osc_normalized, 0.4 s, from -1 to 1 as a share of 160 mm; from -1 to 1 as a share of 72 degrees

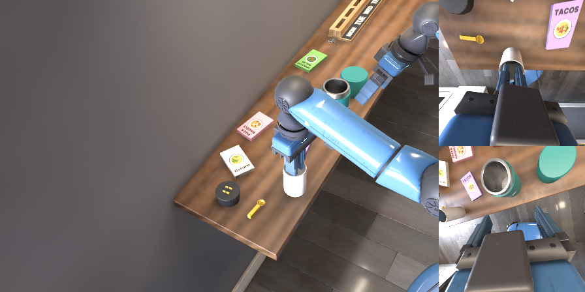R 498 -59 128, 36 21 -91, 4 -98 -21, 94. L 515 223 87, 0 0 -100, 0 -100 0, 13. Base. Camera 107 727 903, 54 -40 -74, -70 -70 -13

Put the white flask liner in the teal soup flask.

[0.000, 0.000, 0.000, 0.000, 0.000, 0.000, -1.00, 0.000, -0.001, 0.028, 0.001, -0.003, -0.003, 0.51, 0.000, 0.000, 0.000]
